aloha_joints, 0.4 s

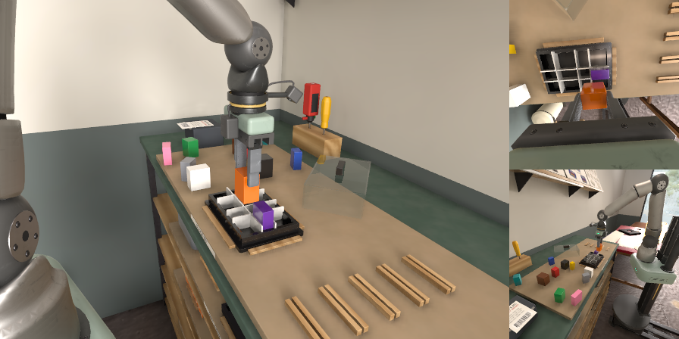R joints -49 15 -52 121 16 51 8, 440 23 148, 0 1 -100, -34 -94 -1, 43. Torso joints 511. Base. Camera 37 -386 401, 66 64 -39, 70 -71 1
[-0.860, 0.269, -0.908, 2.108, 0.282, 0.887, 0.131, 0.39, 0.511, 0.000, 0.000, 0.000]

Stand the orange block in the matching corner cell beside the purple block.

[-0.847, 0.255, -0.918, 2.148, 0.265, 0.854, 0.118, 0.30, 0.511, 0.000, 0.000, 0.000]
